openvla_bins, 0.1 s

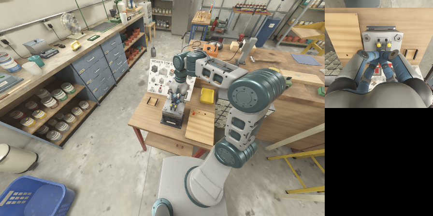R 93 -50 683, 0 60 80, -45 -71 54, 1, tips 0 -10 159, 11 0 160, 0 10 160, -11 0 159. Base. Camera 747, 0 -60 -80

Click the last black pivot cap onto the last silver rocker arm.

128 128 129 128 128 128 0 128 128 128 128 128 128 128 128 128 128 128 128 128 128 128
